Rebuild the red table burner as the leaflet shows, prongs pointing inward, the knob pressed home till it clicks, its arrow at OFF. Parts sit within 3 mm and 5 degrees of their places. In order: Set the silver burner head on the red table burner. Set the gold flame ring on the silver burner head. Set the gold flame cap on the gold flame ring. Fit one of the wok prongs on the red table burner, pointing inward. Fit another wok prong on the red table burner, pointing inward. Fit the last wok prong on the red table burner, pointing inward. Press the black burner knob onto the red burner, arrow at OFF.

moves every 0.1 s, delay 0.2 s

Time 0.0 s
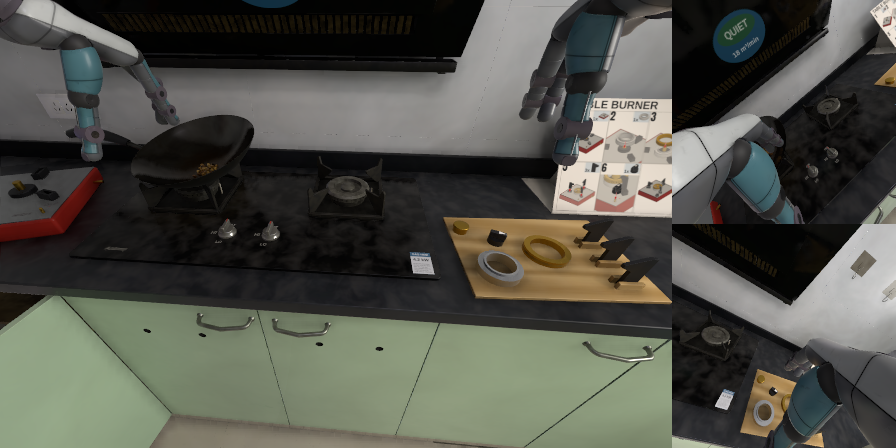C539 R568532334500600500528500596119t521486652i530630654m506630655e651515247 L424541355500600500472500404119t521514652i530370654m506370654e339550274 E516539

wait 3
R500501500e500498499 L500501500e499496497
Re501497499 Le497494495
Re501496498 Le497490493
Le497489493
Re501494498 Le496487492
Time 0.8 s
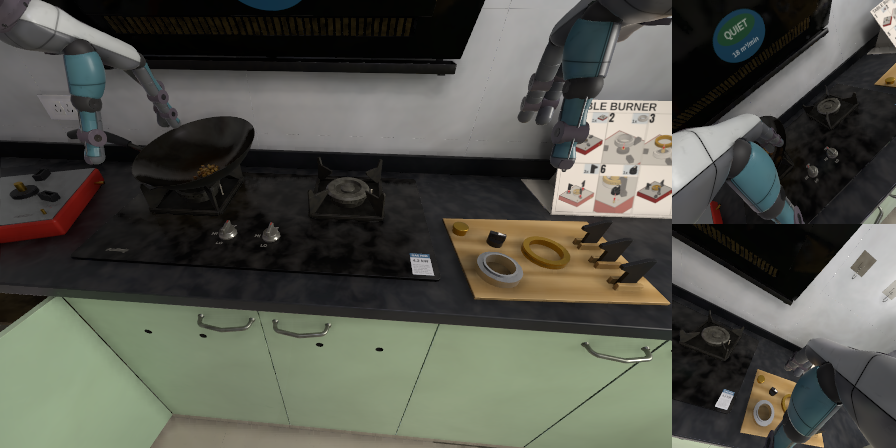C539 R568534335500600500528500596119t521486652i530630654m506630655e651516248 L424543355500600500472500404119t521514652i530370654m506370654e339550273 E516539

Re501494497 Le496487491
Re501493497 Le496486491
Re501492497 Le496486491
R500501500e501491496 Le497487491
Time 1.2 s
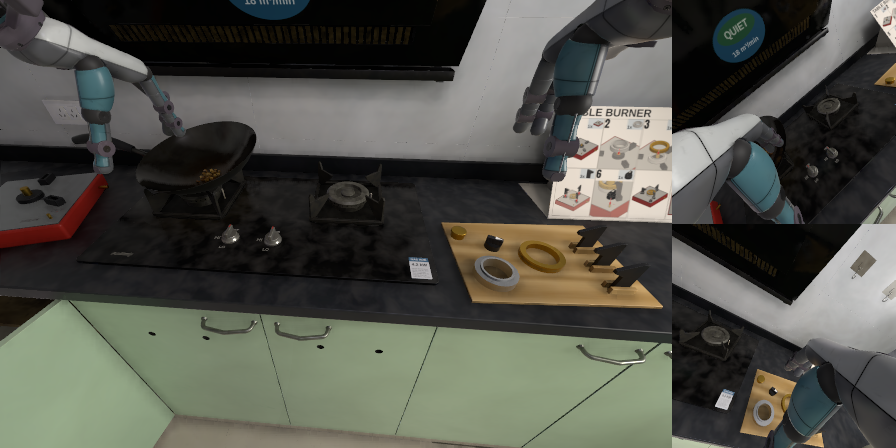C539 R569538336500600500528500596119t521486652i530630654m506630655e652518247 L425548357500600500472500404119t521514652i530370654m506370654e337549270 E516539

Re501490496 Le499490494
Re501490496 L501501500e500495496
Re501490496 Le501498497
Re501488495 Le502500498
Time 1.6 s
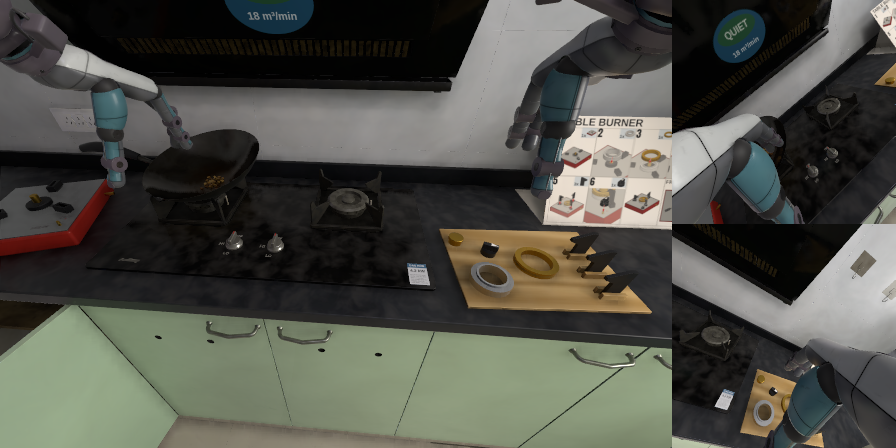C539 R569547338500600500529500596119t521486652i530630654m506630655e653522248 L425556358500600500472500404119t521514652i530370654m506370654e337553270 E516539

Re501489495 Le502501498
Re501491496 Le502500498
R500500500e501491497 Le502499497
Re501489496 Le502498496
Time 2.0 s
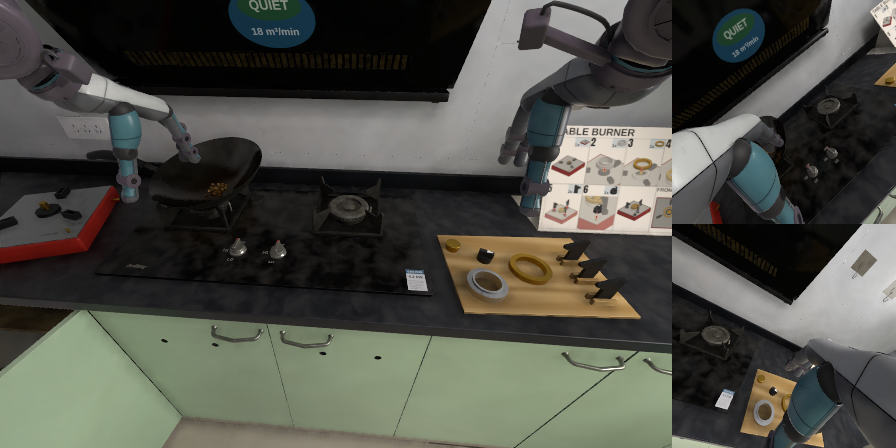C539 R570553339500600500528500596119t521486652i530630654m506630655e654524248 L426563360500600500472500404119t521514652i530370654m506370654e338559270 E516539

R500501500e500488495 Le503497496
Re500487495 Le503497495
Re500485495 Le503496494
Re500485494 Le502494493
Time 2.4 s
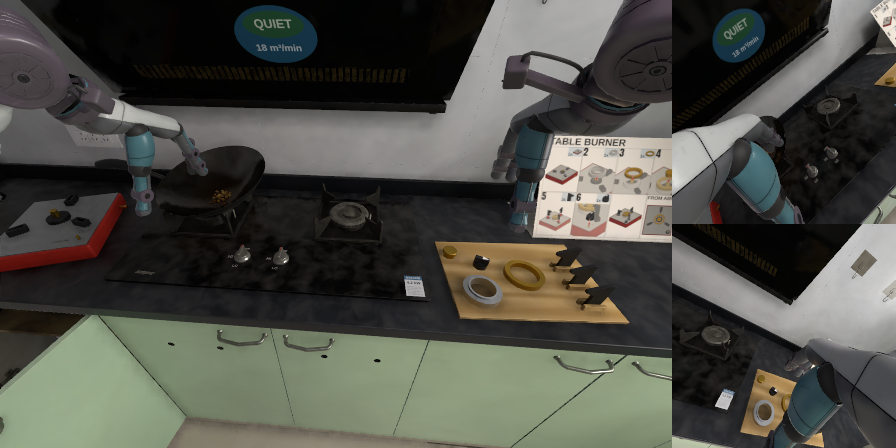C539 R570563342500600500529500596119t521486652i530630654m506630655e655528249 L426572363500600500472500404119t521514652i530370654m506370654e340568271 E516539

Re499485494 Le502493493
Re499485494 Le503493493
Re498483494 Le503493492
Re498483493 L500500500e503492492
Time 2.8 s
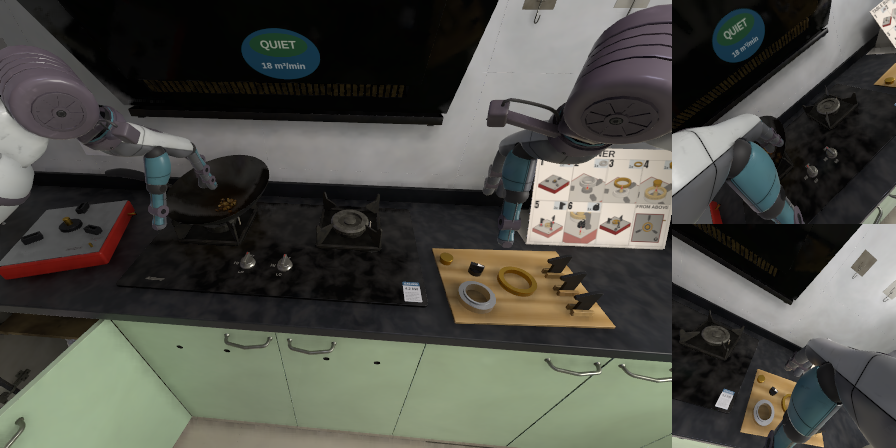C539 R572574346500600500529500596119t521486652i530630654m506630655e656533251 L428584367500600500472500404119t521514652i530370654m506370654e342577272 E516539

Re497483493 L500500500e503491492
R500500500e497482493 Le503491491
Re496481492 L500499500e503490491
Re496483493 Le503491492
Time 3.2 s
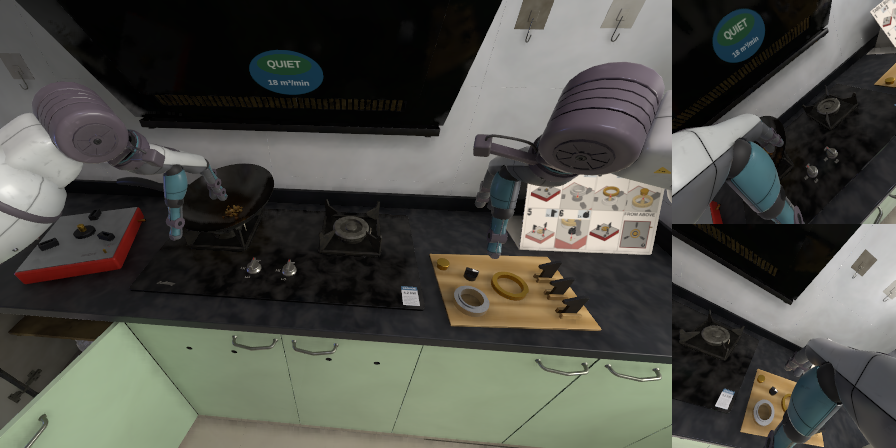C539 R573585352500600500529500596119t521486652i530630654m506630655e656537254 L429595373500600500472499404119t521514652i530370654m506370654e345585275 E516539

R499499500e496486494 Le503493493
Re497490495 Le502495494
Re497490494 L500498500e502495495
R501499499 Le502496496
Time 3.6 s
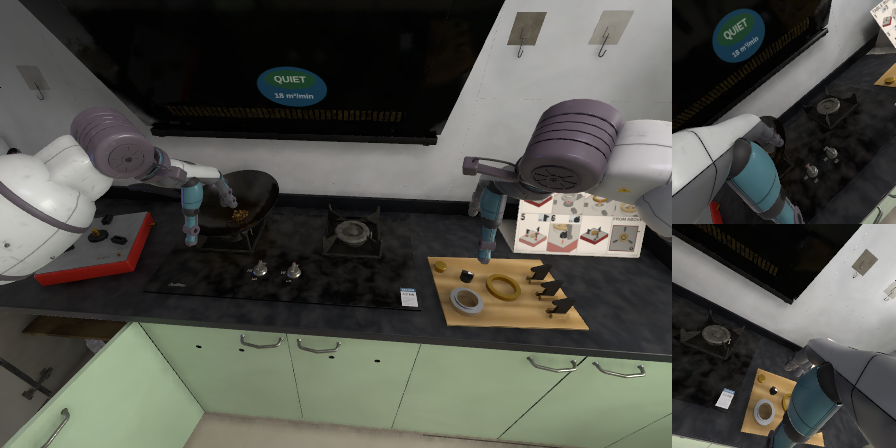C539 R575593358500600500529500596119t521486652i530630654m506630655e656538258 L431603379500600499472499404119t521514652i530370654m506370654e348589278 E516539

hold
R500499500e498494497 L500499500e501497497
R500498500e498494497 Le501497498
Re499493497
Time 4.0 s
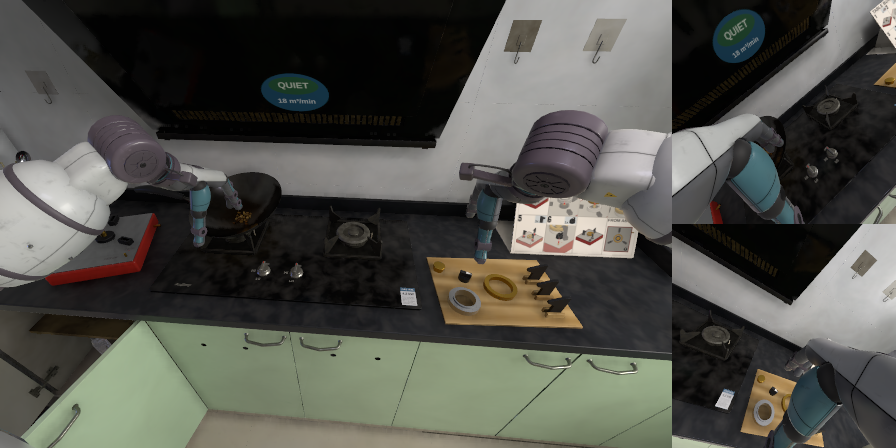C539 R576597361500600500529500596119t521486652i530630654m506630655e656540260 L432606382500600499472499404119t521514652i530370654m506370654e350592280 E516539

hold
hold
R500496501
hold
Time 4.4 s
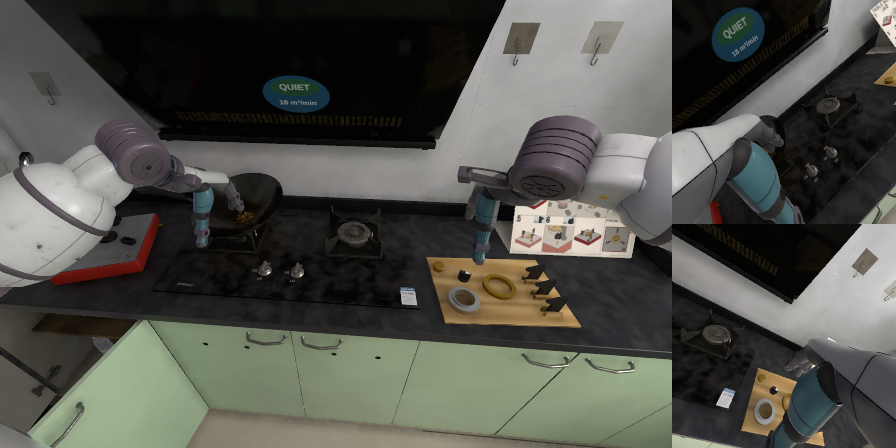C539 R576597362500600500529500596119t521486652i530630654m506630655e656539259 L432606382500600499472499404119t521514652i530370654m506370654e350591280 E516539

hold
E496499
E480496
E460491
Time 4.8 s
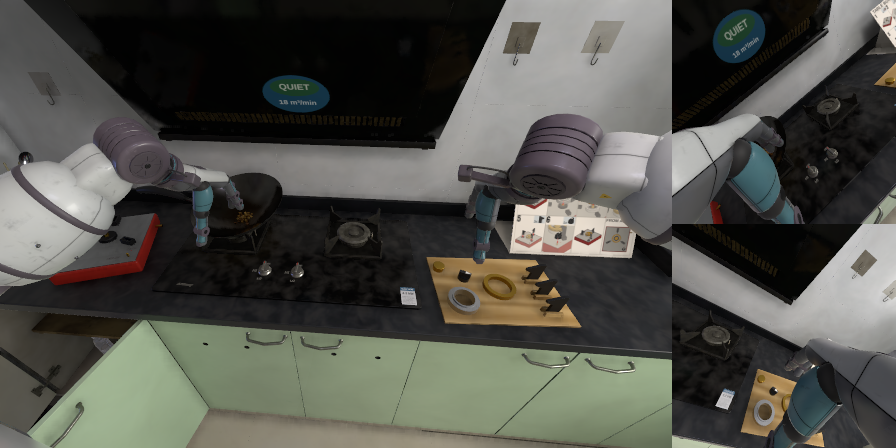C539 R576597362500600500528500596119t521486652i530630654m506630655e656539260 L432606382500600500473499404119t521514652i530370654m506370654e350591280 E516539

E448489
E456491
hold
hold
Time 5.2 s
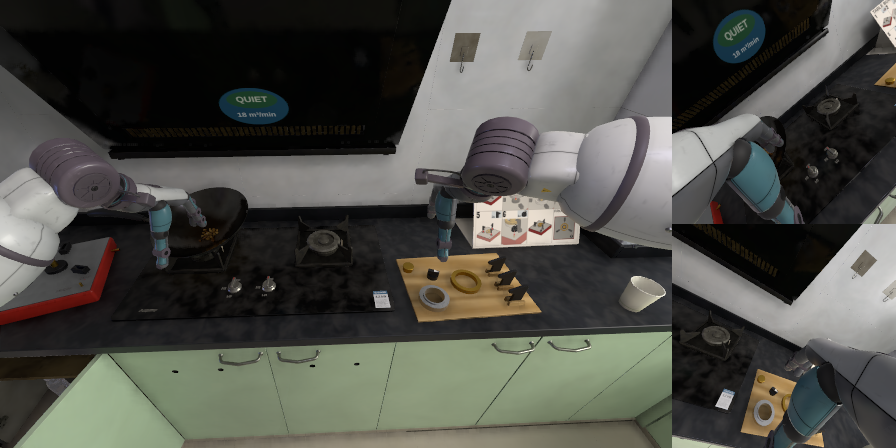C536 R549598373500600500510500600119t521486652i530630654m506630655e646540288 L403607366500600499491499400119t521514652i530370654m506370654e342592249 E505536

hold
hold
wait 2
R509503500500498500500t500501500i500499500m500499500 L510501502500503500500t500499500i500501500m500501500
R520508500500497500500t500504501i500496501m500496500 L522502504500506500500t500496501i500504501m500504500
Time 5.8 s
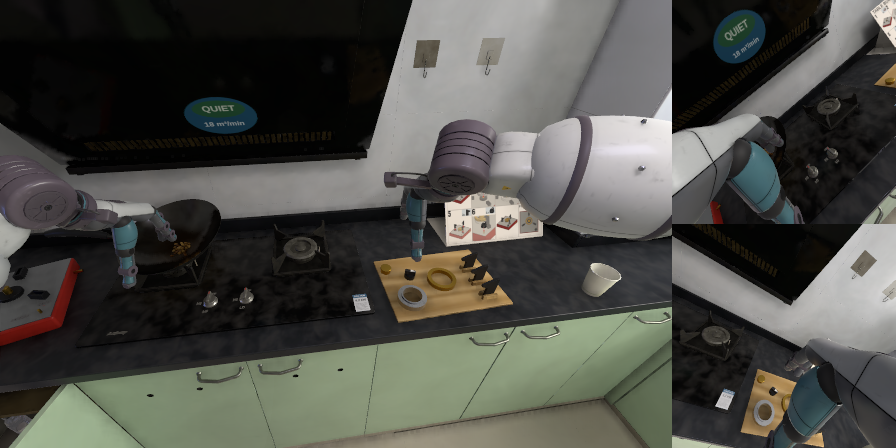C536 R545598374500600500507500600119t521486652i530630654m506630655e645540291 L400607363500600500494499400119t521514652i530370654m506370654e342593246 E504536

R534515500500496501500t500507502i500495501m500496500 L536507507500507500500t500495501i500505501m500505500
R544519499500496501500t500502501i500498501m500497500 L546510510501506500500t500496501i500503501m500501500
R552522499500497500500 L554515511501506500500t500493502i500504501m500500501
R555523499500497500500e526508460 L558516512500506500500t500499500i500501500m500502500
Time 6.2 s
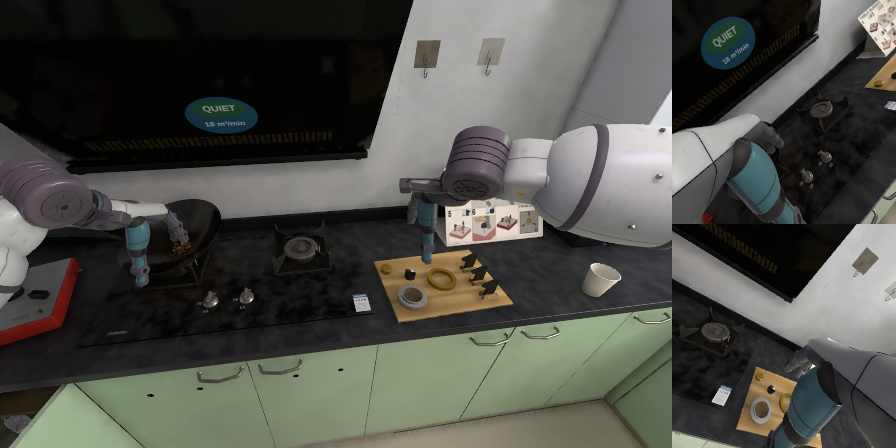C536 R555602374500600500503500600114t521491653i530625655m506627654e653543282 L410609366500600500486500401114t522509653i530375655m506374654e347598254 E504536

R556524499500496501500e524506458 L559517512500506500500t500501500
R556524499500496501500 L559518512500505499500
R556524499500497500500 L559518512501505499500
R556525499500497500500 L559519512500505500500
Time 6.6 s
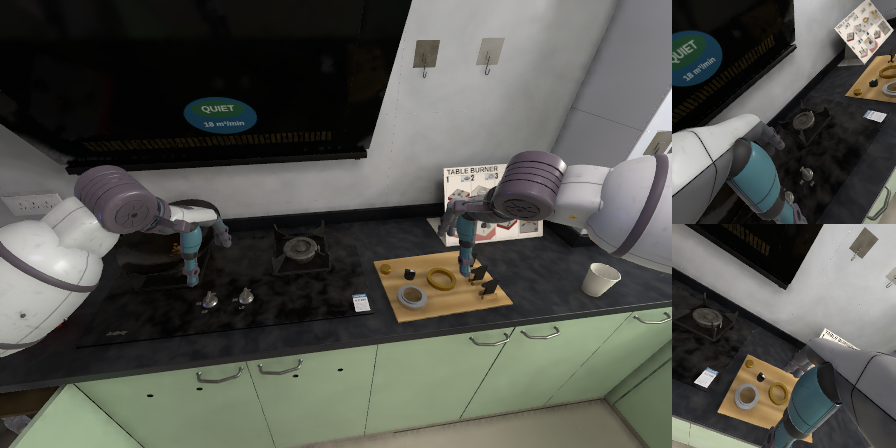C536 R578612373500600499497501600115t521490653i530626655m506626654e662546265 L434616371500600500478500403111t521508654i530377655m506376654e360609269 E504536

R556525499501496500500 L559518512500505500500
R555524499501496500500 L559517512501505500500
R551523499500497500500e508502477 L559518512501505500500
R544519499500497501500e506500481 L558518512501505500500
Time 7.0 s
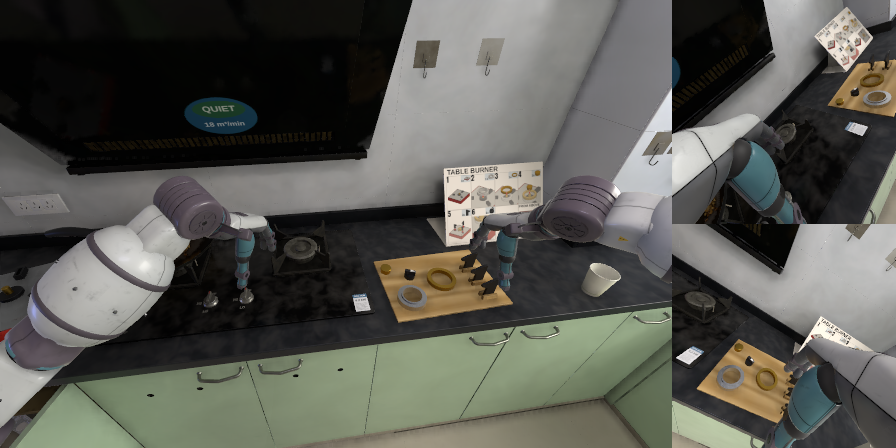C536 R601623373500600500492500600115t521490653i530626655m506626654e668550252 L459624376500600499471499404112t521508654i530376655m506376654e377619282 E504536

R534514500501497500500 L558519512501505499500
R524510500501497500500 L558519512501505499500
R512506499500498500500 L559519511500505499500
L559518511501505500500
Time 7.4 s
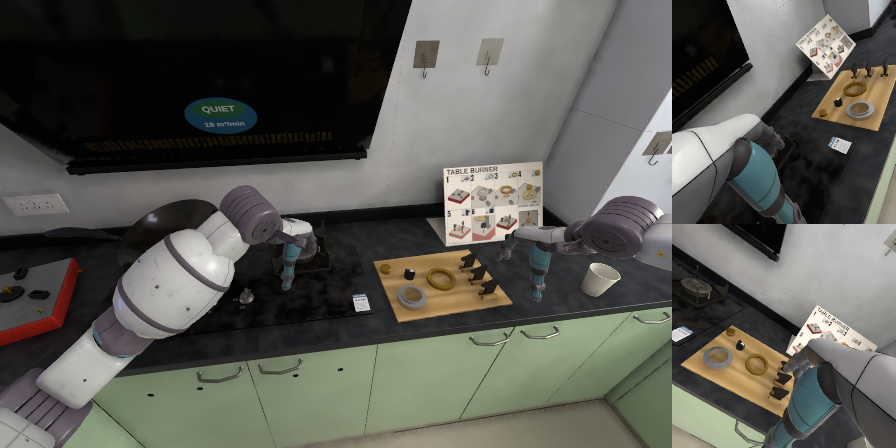C536 R618630373500600500487500599115t521490653i530626655m506626654e670550246 L484632382500600500464500407112t521508654i530376655m506376654e395625292 E504536

L558518511501504500500
L558519511501504499500
L559519512501505499500
L559519511501505499500
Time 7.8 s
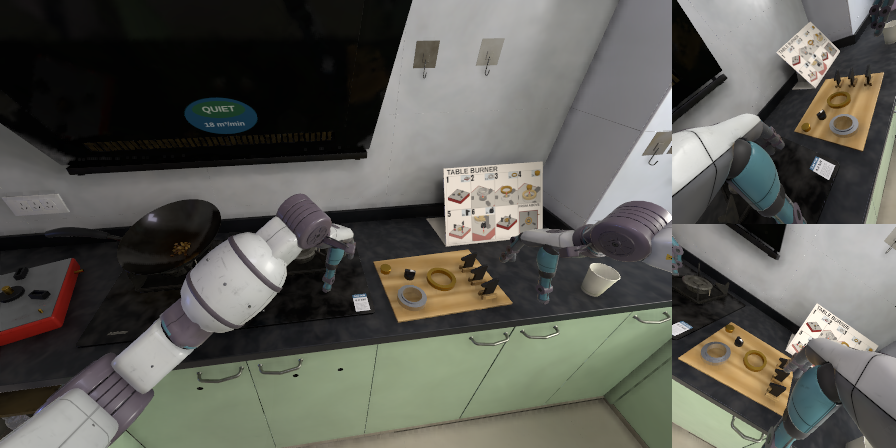C536 R620631373500600500486500599115t521490653i530626655m506626654e670551246 L512641387500600499457499410112t521508654i530376655m506376654e415628300 E504536

L558519511501505500500
L558521511501505499500e543499513
L557523512501506499500
L555525511501506499500
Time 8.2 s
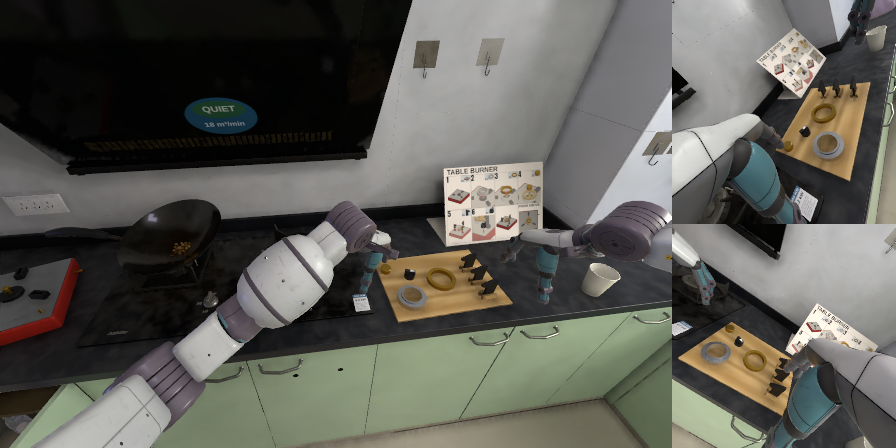C536 R620631373500600500486500599115t521490653i530626655m506626654e670550245 L537649391500600499450499413112t521508654i530376655m506376654e434628305 E504536

L549525510501506499500
L541526508501505499500
L526526505501505499500
L514521503501504499500
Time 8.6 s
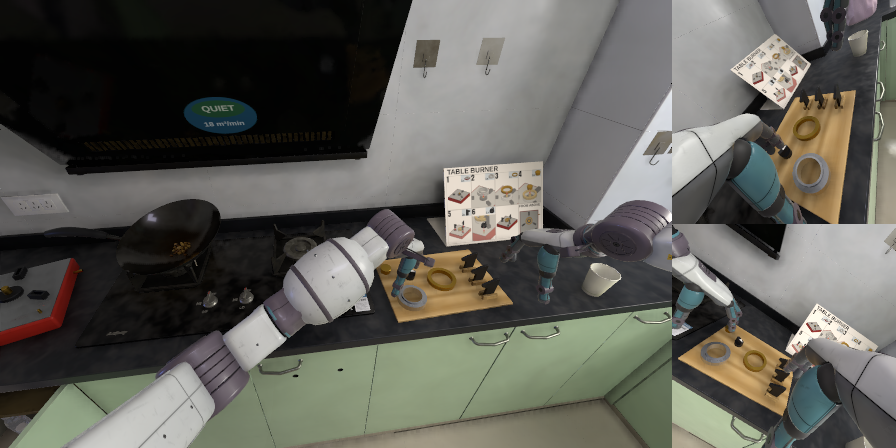C536 R620631372500600500486500599115t521490653i530626655m506626654e670550245 L556658395499600499443499418112t521508654i530376655m506376654e451626308 E504536

L503513502
hold
hold
L500500500
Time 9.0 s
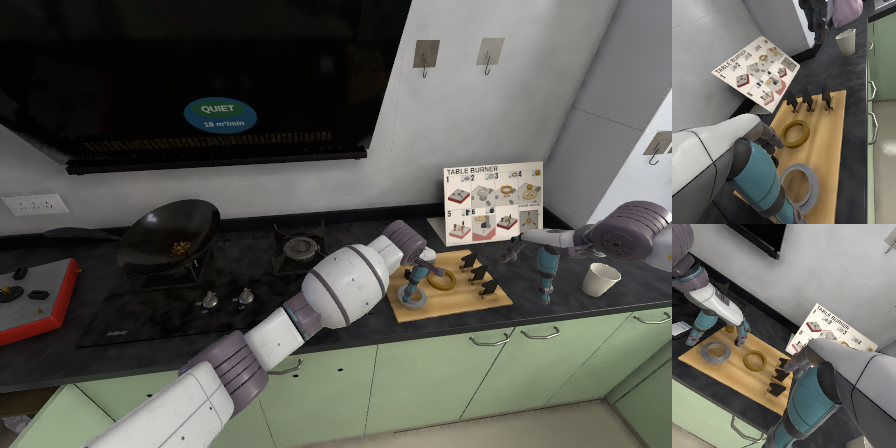C536 R620631372500600500486500599115t521490653i530625655m506626654e670550245 L562665396500600500440500420112t521508654i530376655m506376654e454627308 E504536

L500502500i500501500m500502500
L501508501t500498500m500501500
L501516502t500497500i500502500m500501500
L501522501t500501500i500501500m500501500
